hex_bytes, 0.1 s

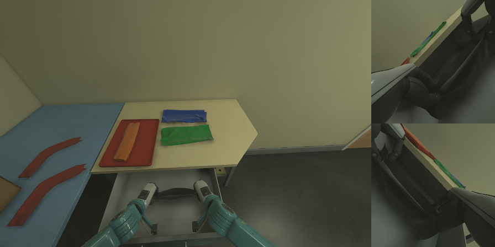R 58 665 264, -8 97 25, -27 -26 93, 0, tips 16 41 123, 21 55 125, 5 56 125. L -145 664 253, 5 97 25, -16 26 -95, 1, tips 15 -40 123, 22 -55 125, 4 -58 124. Base. Head 0 41. Camera 1388, 0 66 75, 100 0 0

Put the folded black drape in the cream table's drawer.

80A7C681A8337F37FEFFF80080080080080080080080080081083B81F7C38017FFFFF800800800800800800800800800800800800800800
